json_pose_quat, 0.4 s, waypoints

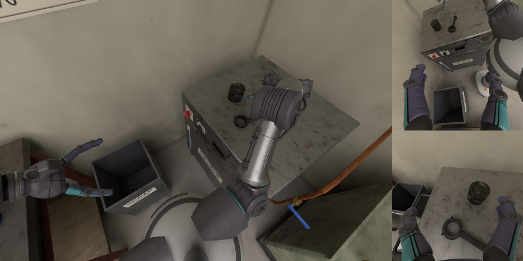R 303 -485 1109, 81 13 -57, 19 -98 5, 83, tips 0 -61 89, 8 57 91, -8 57 91. L 213 66 1268, 8 -73 -67, -93 19 -31, 83, tips 0 50 96, 8 -49 97, -8 -49 97. Camera 37 -37 1554, 44 -28 -85, -54 -84 0
{"right": {"position": [0.303, -0.485, 1.109], "rotation": [0.023, -0.881, -0.098, -0.462], "gripper": 0.083, "thumb": [0.000, -0.061, 0.089], "index": [0.008, 0.057, 0.091], "middle": [-0.008, 0.057, 0.091]}, "left": {"position": [0.213, 0.066, 1.268], "rotation": [0.198, 0.530, -0.746, 0.351], "gripper": 0.083, "thumb": [0.000, 0.050, 0.096], "index": [0.008, -0.049, 0.097], "middle": [-0.008, -0.049, 0.097]}}

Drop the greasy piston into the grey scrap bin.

{"right": {"position": [0.337, -0.505, 1.062], "rotation": [-0.051, -0.876, 0.027, -0.479], "thumb": [0.000, -0.062, 0.089], "index": [0.008, 0.061, 0.089], "middle": [-0.008, 0.061, 0.089]}, "left": {"position": [0.213, 0.067, 1.268]}}
